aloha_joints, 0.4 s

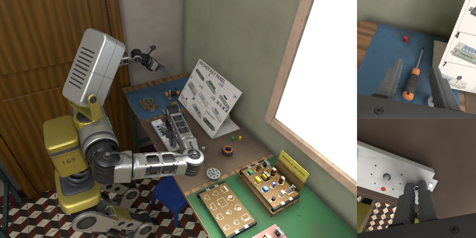R joints 79 17 -85 100 -100 95 48, 392 -8 40, -1 -1 -100, 57 -82 1, 7. L joints 80 82 -73 98 -108 47 22, 559 458 200, 81 1 -59, 1 -100 -1, 40. Torso joints 334. Base. Camera 27 -795 932, 34 69 -64, 90 -45 0
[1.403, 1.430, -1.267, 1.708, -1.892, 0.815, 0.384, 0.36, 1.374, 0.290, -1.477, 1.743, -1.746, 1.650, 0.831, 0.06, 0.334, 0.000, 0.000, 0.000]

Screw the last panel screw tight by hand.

[1.402, 1.430, -1.267, 1.708, -1.892, 0.814, 0.384, 0.36, 1.328, 0.286, -1.425, 1.745, -1.786, 1.689, 1.724, 0.00, 0.334, 0.000, 0.000, 0.000]
